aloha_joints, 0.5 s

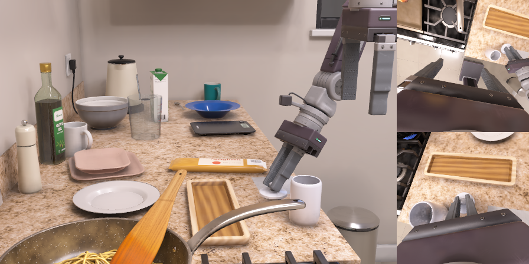R joints -22 60 97 0 -12 0, 565 21 58, 53 22 -82, 38 -92 0, 17. L joints 12 32 74 0 74 -12, 484 279 299, 0 0 -100, 0 -100 0, 110. Torso joints 825. Camera 802 1035 447, -6 -97 -25, -100 7 0
[0.211, 0.562, 1.294, 0.000, 1.285, -0.212, 1.00, -0.392, 1.044, 1.696, 0.007, -0.216, -0.007, 0.15, 0.825]

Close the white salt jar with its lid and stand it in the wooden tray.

[0.212, 0.564, 1.292, 0.000, 1.286, -0.212, 1.00, -0.502, 0.770, 1.804, 0.091, -0.049, -0.087, 0.00, 0.825]
